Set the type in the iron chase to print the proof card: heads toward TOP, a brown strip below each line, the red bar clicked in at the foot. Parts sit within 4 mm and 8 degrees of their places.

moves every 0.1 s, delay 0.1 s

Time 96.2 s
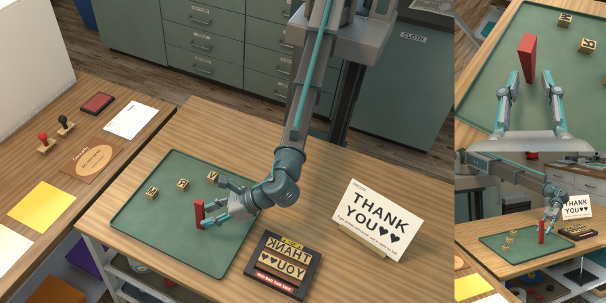C548 R486734406421560513517500599037e539696425

R500500495501522503500
hold
R500500499500506500500
R500500500500502500500
hold
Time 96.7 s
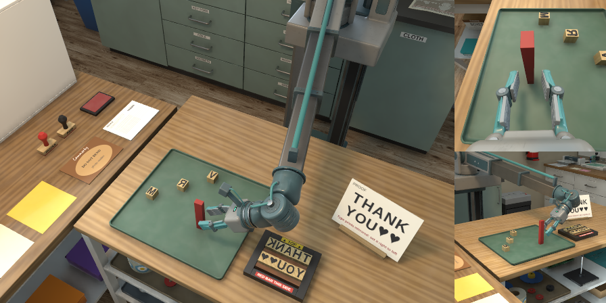C548 R487734405425557533541500591037e537698410

hold
hold
R500500500500500500463
hold
hold
hold
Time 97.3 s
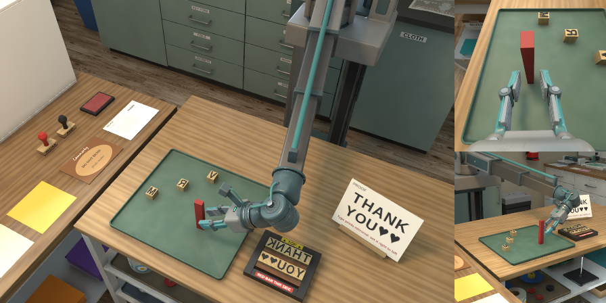C548 R487734405425557534541500591026e537698409

hold
hold
R500499499
R501493498500500499500
R504486496499500497500
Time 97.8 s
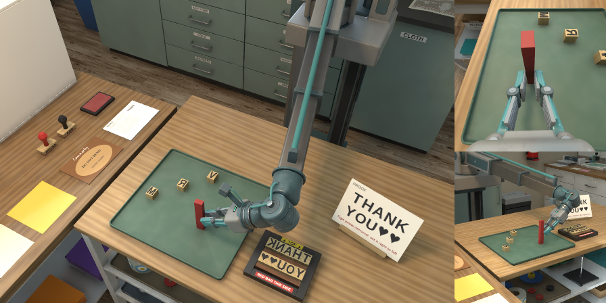C548 R487734405425557534541500591013e537698409

R514482488494501487500
R524483479488501475500
R533487470482501463500
R538491466478501456500
R541494464476501452500
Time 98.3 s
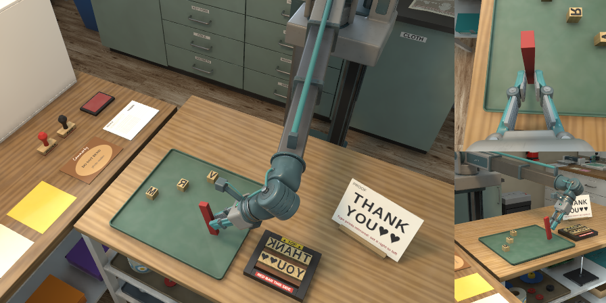C548 R494728398445580525542501591013e534683407

R543495463475502450500
R544496461475502449500
R545497460476502449500
R546499459477501450500
R546502459479501453500
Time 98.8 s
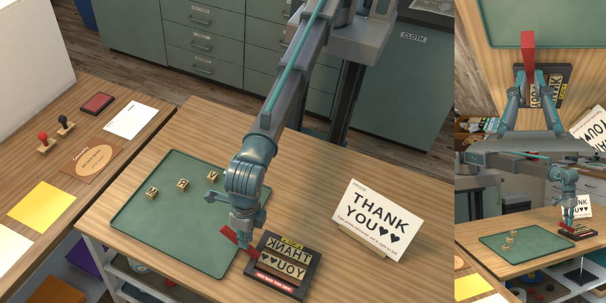C548 R512727382510599492546502589013e518670409

R543507461483501462500
R538512466488501474500
R527516475493501485500
R517517485
R508512493
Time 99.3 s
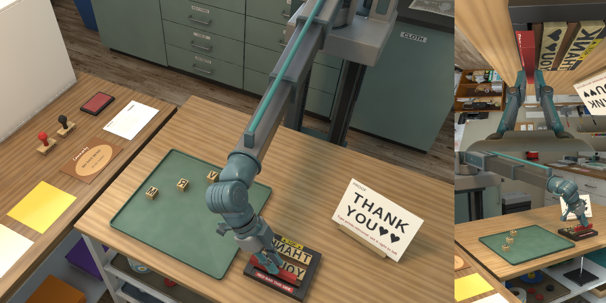C548 R527730368550583473547500588013e509681406

hold
hold
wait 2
R499503500
R499506500501500501500
R499508500
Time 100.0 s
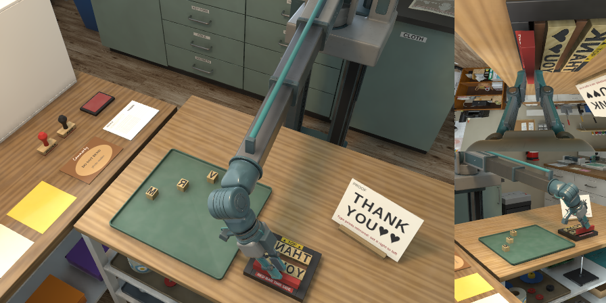C548 R528733366551582473548500588013e510684405

R499508499
R500506500
R500504501
R501502502
R502501503
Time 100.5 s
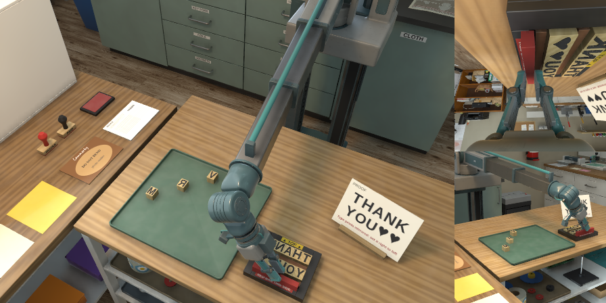C548 R528736366550582473548500588013e510687404

R503501504
R503501505
R503501505
R502501505
R502501503501500501500
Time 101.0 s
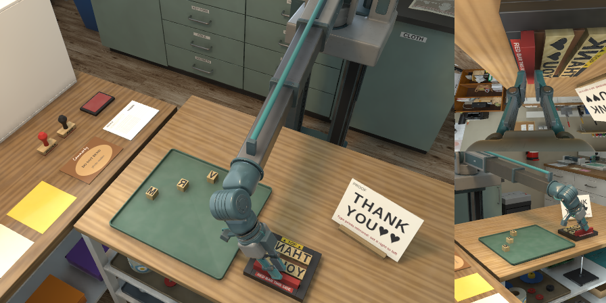C548 R529736368550582473548500588013e511687406

R502502501501500502500
R502501500501500503500
R502501499
R502500499
R502500499500500499500
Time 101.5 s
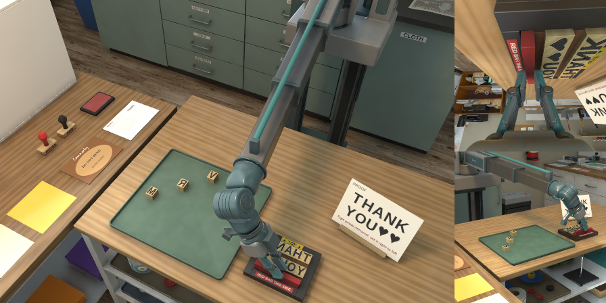C548 R530736369548584474548500588013e512686406

R501501499
R500502499499500497500
R499503499
R499504499
R499505499
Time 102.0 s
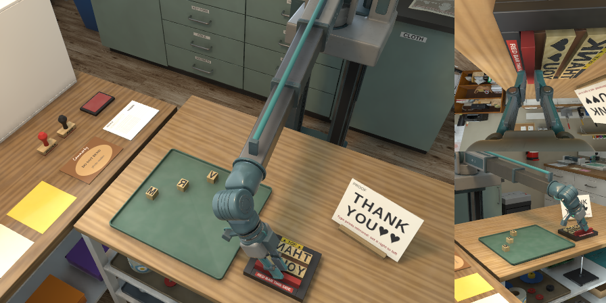C548 R530737368549583473548500588013e512687406

R499505500
hold
hold
R500501500
hold
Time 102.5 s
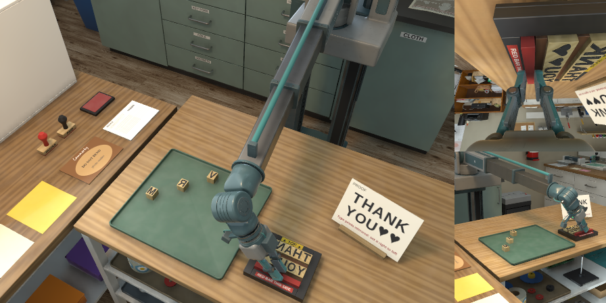C548 R530738368550583473548500588013e511689406

hold
R500502500
R500503500
R500505500
R500506500
R500508500
R500509500
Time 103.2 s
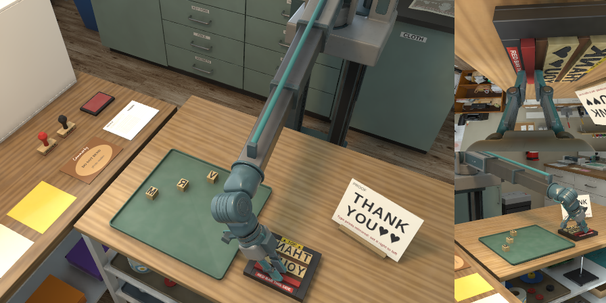C548 R530739368550582473548499588013e511690406

R500511500
R500512500500500500500
hold
hold
hold
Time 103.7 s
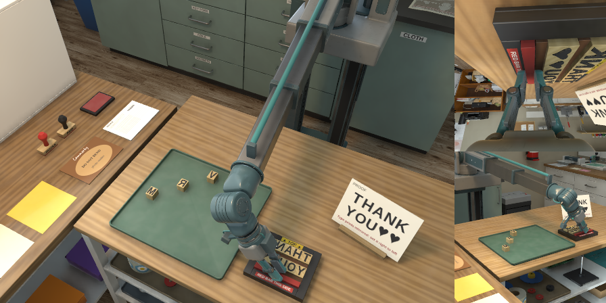C548 R529739368550582472548500588013e511690406

R500508499
R500506499
R500503499
R500500500
R500499500
R500498500
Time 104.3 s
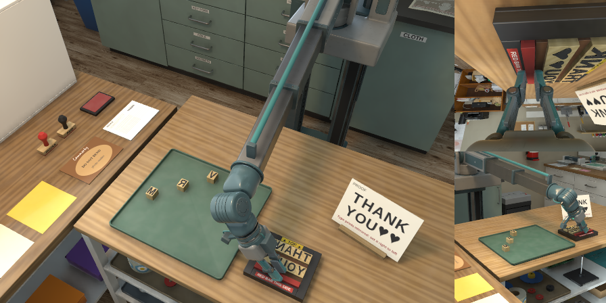C548 R529739368550582473548500588013e511690407

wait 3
R500499499
R500500499500500500510
R500500499500500500504
hold
hold
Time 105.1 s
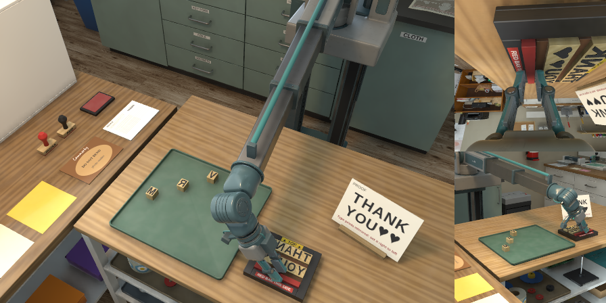C548 R529739368550582473548500588017e511690406

R500500500
R500491500
R500481500501500502533
R499466501507500513500
R498457502513500525540
R498454501518500535540
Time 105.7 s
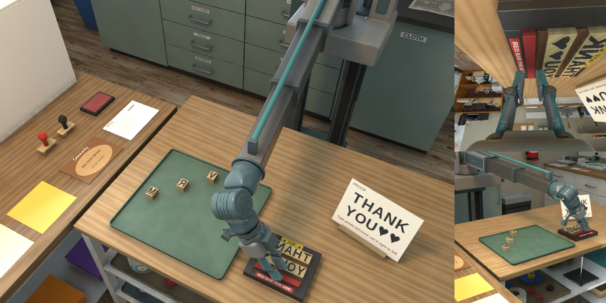C548 R529734368547584474548500588024e512684406

R496458502520500539540
R497466501517500533540
R497473501512500524533
R498483501507500513500
R499491501503500506500
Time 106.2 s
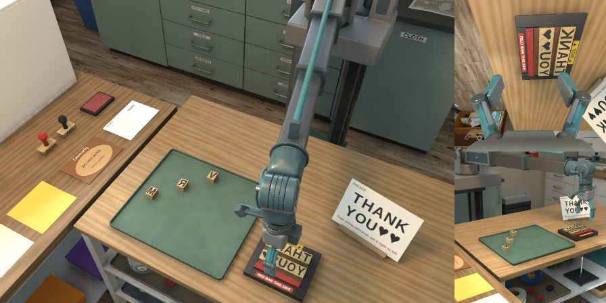C548 R528718369505600497548500588091e533662394

R499498500
hold
hold
hold
hold
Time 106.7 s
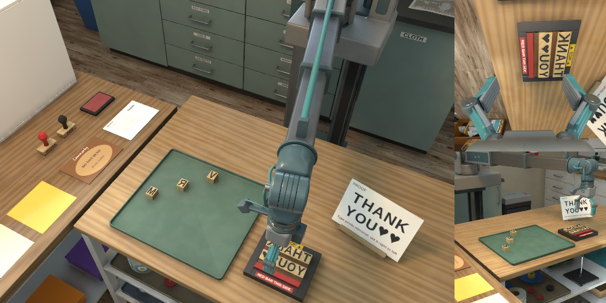C548 R528716369500600500548500588096e535660393

hold
hold
hold
hold
hold
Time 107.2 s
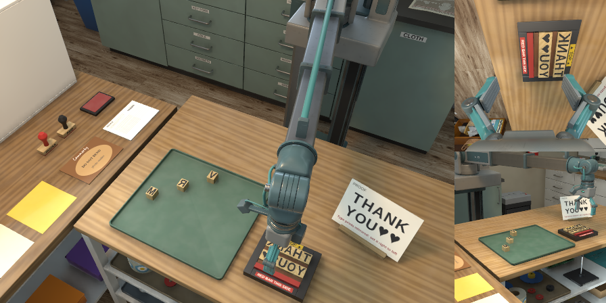C548 R528716369500600500548500588096e535660393

done
